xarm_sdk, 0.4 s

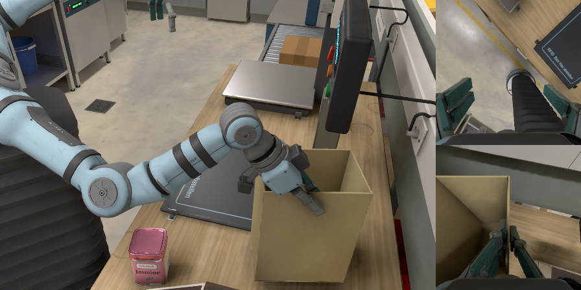R 518 -590 271, 56 -32 -76, -49 -87 1, 3. L 553 212 364, 0 0 -100, 0 -100 0, 120. Camera 113 -927 775, 40 70 -60, 87 -49 1
right.set_servo_cartesian([518.3, -590.0, 271.4, 179.1, -40.3, -28.6])
right.set_gripper_position(24)
left.set_servo_cartesian([552.6, 211.5, 363.9, -179.9, 0.3, 0.0])
left.set_gripper_position(850)

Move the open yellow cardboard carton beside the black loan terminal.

right.set_servo_cartesian([529.9, -484.4, 270.2, 180.1, -40.0, -13.3])
right.set_gripper_position(3)
left.set_servo_cartesian([552.7, 211.7, 364.0, -180.0, 0.2, 0.0])
